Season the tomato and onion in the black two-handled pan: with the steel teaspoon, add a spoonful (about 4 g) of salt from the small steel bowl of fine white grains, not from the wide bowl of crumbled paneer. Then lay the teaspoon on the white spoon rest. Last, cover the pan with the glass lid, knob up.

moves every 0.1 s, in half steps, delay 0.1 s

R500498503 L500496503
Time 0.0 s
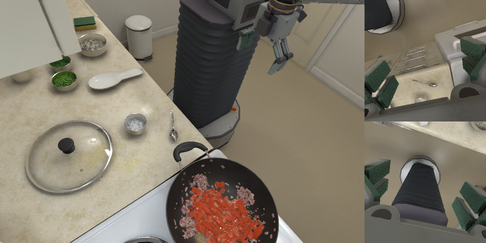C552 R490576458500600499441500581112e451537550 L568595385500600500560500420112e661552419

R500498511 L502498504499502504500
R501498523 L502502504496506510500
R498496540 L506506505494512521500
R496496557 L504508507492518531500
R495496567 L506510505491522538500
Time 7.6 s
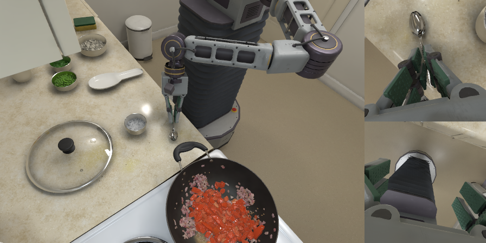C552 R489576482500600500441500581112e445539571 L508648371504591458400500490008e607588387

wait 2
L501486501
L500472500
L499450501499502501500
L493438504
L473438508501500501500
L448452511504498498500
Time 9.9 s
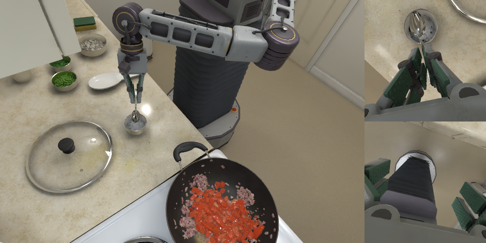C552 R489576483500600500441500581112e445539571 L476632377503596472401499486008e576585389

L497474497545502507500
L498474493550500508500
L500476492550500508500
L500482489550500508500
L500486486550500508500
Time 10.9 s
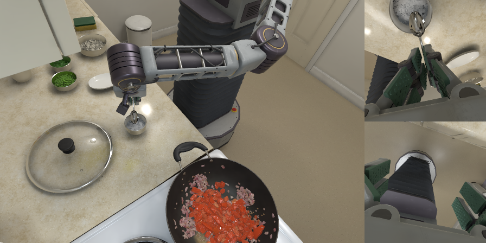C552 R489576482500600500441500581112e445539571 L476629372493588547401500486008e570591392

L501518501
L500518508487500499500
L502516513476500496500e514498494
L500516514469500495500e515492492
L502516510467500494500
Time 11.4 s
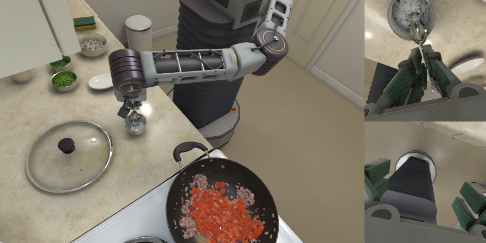C552 R489576482500600500441500581112e445539571 L476634373495592538401500487002e572592391

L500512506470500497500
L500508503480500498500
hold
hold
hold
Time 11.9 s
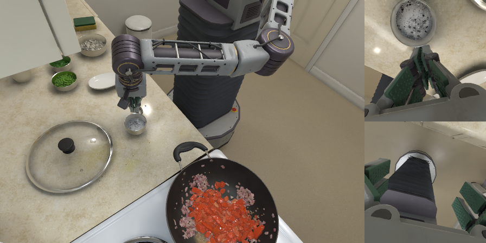C552 R489576482500600500441500581112e445539571 L476637373497598521401500487002e575590390

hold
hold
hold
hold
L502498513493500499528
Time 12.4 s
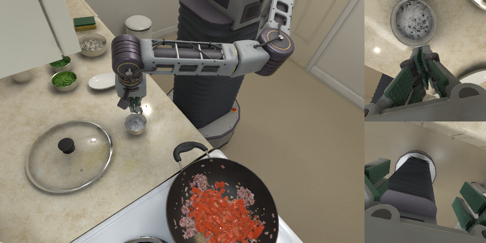C552 R489576482500600500441500581112e445539571 L476637373497598521401500487002e575590390

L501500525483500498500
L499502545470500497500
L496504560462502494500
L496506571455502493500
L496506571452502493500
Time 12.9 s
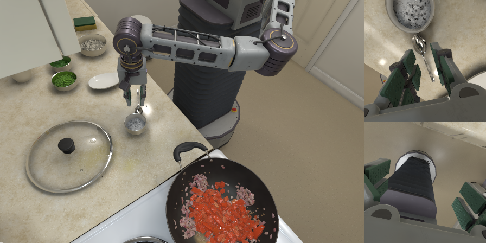C552 R489576482500600500441500581112e445539571 L475639384500600493401499488030e577590389

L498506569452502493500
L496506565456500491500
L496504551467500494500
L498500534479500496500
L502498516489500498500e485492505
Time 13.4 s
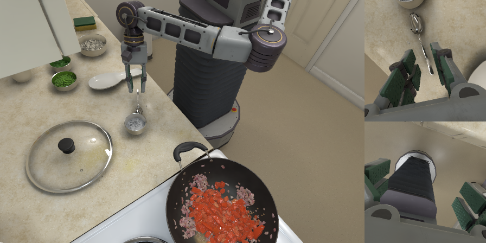C552 R489576483500600500441500581112e445539571 L474640398504591459401500488030e569589392

L502498507
L501498501500500500500
L501498501
hold
hold
L503498500
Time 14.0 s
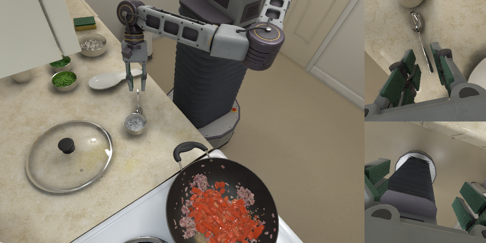C552 R489576483500600500441500581112e445539571 L474640399505591458401500489030e569588392

L503502497
L503504494500498500500
L501506493
L501504493500496500500
L503504494
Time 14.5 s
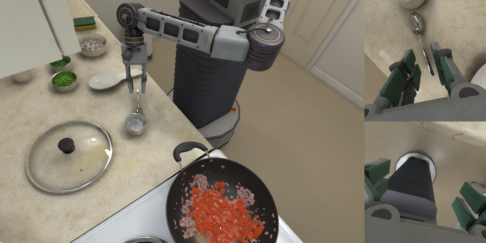C552 R489576482500600500441500581112e445539571 L474642397506591458401500487030e569588392

L503504494500498500500
L503504494500498500500
L503504494
L501504493500498500500
L501504493500496500500
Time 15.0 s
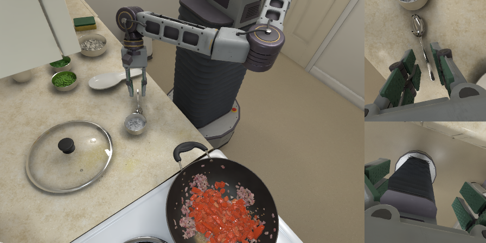C552 R489576483500600500441500581112e445539571 L475644395506591458401500485030e569589392

L503504494
L503504497
L501506499
L501506501
L501506501
